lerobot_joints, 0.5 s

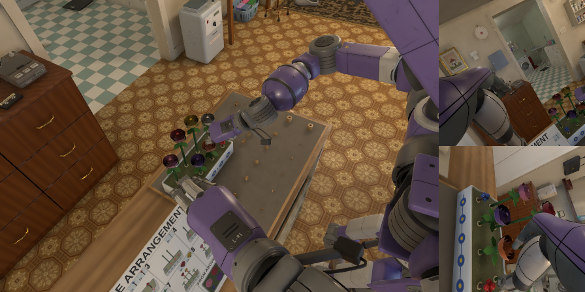R joints 92 27 -91 102 27 -67 35, 554 -15 164, 37 -31 -87, 71 70 5, 32, tips 15 15 124, 13 82 125, 6 43 74, -10 40 66. L joints 104 116 -52 124 125 -52 -6, 341 350 502, 40 -27 -88, -83 29 -47, 96, tips 15 12 123, 21 -106 124, 4 -106 125, -13 -107 122. Torso joints 486. Base. Camera 223 503 909, 33 -52 -78, -88 -46 -7
{"right_j1.pos": 91.6, "right_j2.pos": 26.9, "right_j3.pos": -91.2, "right_j4.pos": 102.3, "right_j5.pos": 26.6, "right_j6.pos": -66.6, "right_j7.pos": 35.1, "right_grip.pos": 34, "right_thumb_x.pos": 15.1, "right_thumb_y.pos": 14.8, "right_thumb_z.pos": 124.4, "right_index_x.pos": 12.9, "right_index_y.pos": 81.5, "right_index_z.pos": 125.1, "right_middle_x.pos": 6.0, "right_middle_y.pos": 43.0, "right_middle_z.pos": 73.9, "right_ring_x.pos": -10.0, "right_ring_y.pos": 40.2, "right_ring_z.pos": 65.6, "left_j1.pos": 103.6, "left_j2.pos": 115.7, "left_j3.pos": -51.6, "left_j4.pos": 124.2, "left_j5.pos": 125.1, "left_j6.pos": -51.7, "left_j7.pos": -5.9, "left_grip.pos": 100, "left_thumb_x.pos": 15.0, "left_thumb_y.pos": 12.0, "left_thumb_z.pos": 123.1, "left_index_x.pos": 21.1, "left_index_y.pos": -105.7, "left_index_z.pos": 124.2, "left_middle_x.pos": 4.0, "left_middle_y.pos": -106.2, "left_middle_z.pos": 125.3, "left_ring_x.pos": -12.5, "left_ring_y.pos": -106.9, "left_ring_z.pos": 121.5, "t1.pos": 486.2, "forward.pos": 0.0, "left.pos": 0.0, "turn_left.pos": 0.0}

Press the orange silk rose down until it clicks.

{"right_j1.pos": 91.6, "right_j2.pos": 26.7, "right_j3.pos": -91.3, "right_j4.pos": 101.7, "right_j5.pos": 27.9, "right_j6.pos": -66.8, "right_j7.pos": 34.3, "right_grip.pos": 31, "right_thumb_x.pos": 15.0, "right_thumb_y.pos": 14.8, "right_thumb_z.pos": 124.5, "right_index_x.pos": 17.5, "right_index_y.pos": 75.0, "right_index_z.pos": 125.4, "right_middle_x.pos": 6.0, "right_middle_y.pos": 43.0, "right_middle_z.pos": 74.1, "right_ring_x.pos": -10.0, "right_ring_y.pos": 40.2, "right_ring_z.pos": 65.7, "left_j1.pos": 103.6, "left_j2.pos": 115.5, "left_j3.pos": -51.2, "left_j4.pos": 124.0, "left_j5.pos": 125.1, "left_j6.pos": -51.9, "left_j7.pos": -5.8, "left_grip.pos": 100, "left_thumb_x.pos": 15.0, "left_thumb_y.pos": 12.0, "left_thumb_z.pos": 123.1, "left_index_x.pos": 21.1, "left_index_y.pos": -105.7, "left_index_z.pos": 124.2, "left_middle_x.pos": 4.0, "left_middle_y.pos": -106.2, "left_middle_z.pos": 125.3, "left_ring_x.pos": -12.6, "left_ring_y.pos": -106.9, "left_ring_z.pos": 121.5, "t1.pos": 485.3, "forward.pos": 0.0, "left.pos": 0.0, "turn_left.pos": 0.0}
